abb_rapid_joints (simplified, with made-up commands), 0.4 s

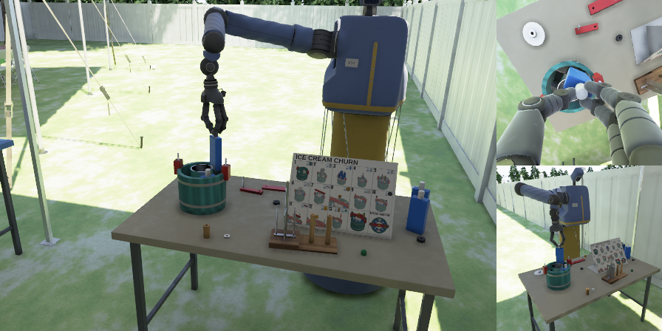R joints 116 59 -124 92 -75 15 52, 773 -537 344, 1 7 -100, 35 93 7, 7, tips 0 -15 176, 15 18 178, -15 11 178. Torso joints 780. Base. Camera 2351 190 822, -88 -32 -35, -34 94 1
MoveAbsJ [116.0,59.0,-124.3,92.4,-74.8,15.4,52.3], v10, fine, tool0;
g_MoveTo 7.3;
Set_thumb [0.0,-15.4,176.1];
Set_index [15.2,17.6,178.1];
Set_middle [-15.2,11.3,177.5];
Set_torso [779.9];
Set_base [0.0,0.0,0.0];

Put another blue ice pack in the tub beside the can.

MoveAbsJ [111.5,59.0,-125.1,92.3,-70.0,12.9,52.9], v150, fine, tool0;
g_MoveTo 0.0;
Set_thumb [0.0,1.4,168.3];
Set_index [15.2,0.6,171.1];
Set_middle [-15.2,2.3,174.5];
